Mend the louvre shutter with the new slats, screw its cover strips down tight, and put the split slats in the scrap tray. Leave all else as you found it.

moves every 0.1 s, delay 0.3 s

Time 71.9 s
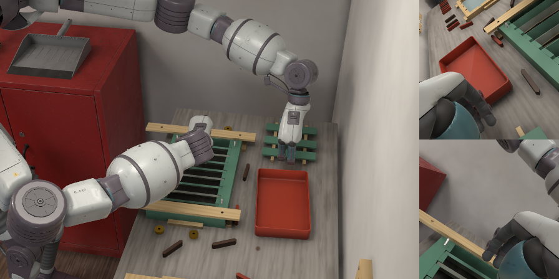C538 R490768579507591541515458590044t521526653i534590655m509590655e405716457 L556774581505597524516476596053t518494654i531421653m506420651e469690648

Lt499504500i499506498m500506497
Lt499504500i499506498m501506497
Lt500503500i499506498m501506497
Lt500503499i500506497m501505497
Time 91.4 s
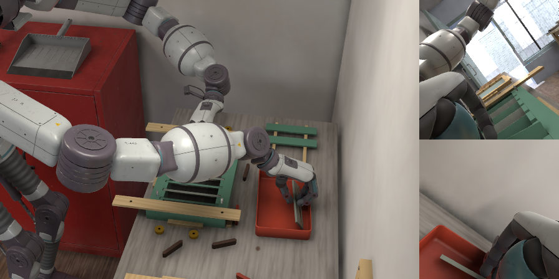C538 R559777532514599498599486490008t522534653i530562652m507563650e430694478 L488773577493585448519552583036t515505653i529450639m507447639e433714710

R480474506500487503500e491479477 L502472507t502504499
R468484509500480504500e486484472 L505475505502500500500t501501500
R460490510500475504500e482485468 L513481504505500500500
R454494511500472503500e479487467 L527491503509500499500
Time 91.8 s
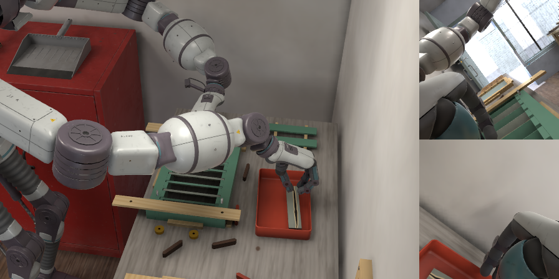C538 R556764533514599499599486496008t522534653i530562652m506563650e428686472 L489765580493585448519552583037t515506653i529450639m507447639e432710714

R452497512501470502500e478489469 L541498505513500498500
R451498513503470501500e477491471 L552504507516500498500
R451498513504470500500 L557506509518499497500
R449501513506470499500 L557508509519499497500
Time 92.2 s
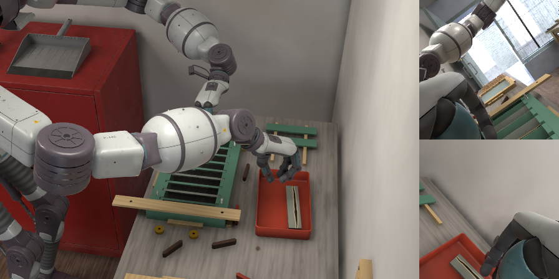C538 R540760538510600501595490530008t522534653i530562652m506563650e420681459 L496759582494589455519545587037t516506653i529450639m507447639e438704710

R449502513507470498500 L557508509520499496500e534480460
R450503512508471497500 L558508508520500496500e533478456
R451503512509472496500 L559507508520500496500e532479451
R451506511511472496500 L558509508520499496500e529483446
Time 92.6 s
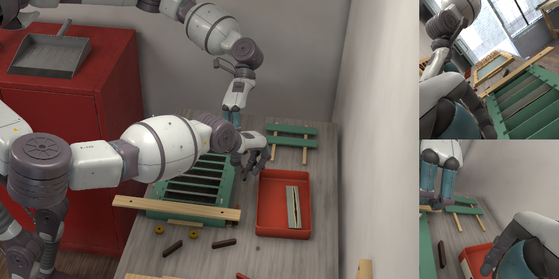C538 R520759543510599510574486566008t522534653i530562652m506563650e410681448 L519762587497597478519522596037t516506653i529450639m507447639e451697696

R453508511512473495500 L557510508520499495500e527484442
R456510510512475494500 L552513507518500496500e522488439
R462514509511479495500 L543517506515500496500
R474517506508485497500 L528520504511500497500
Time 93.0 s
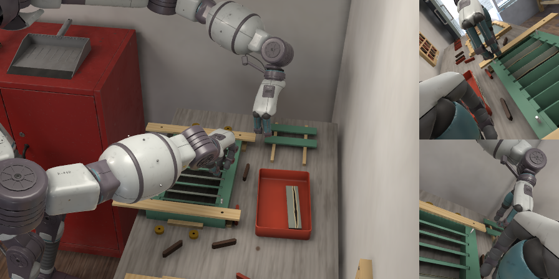C538 R500760549510596525543473586008t522534653i530562652m506563650e399696442 L542765592501600504519496598037t516506653i529450639m507447639e463690675

R485519504505491499500 L515518503
R494513503 L505513502
R498506502 L501506501501500499500
hold
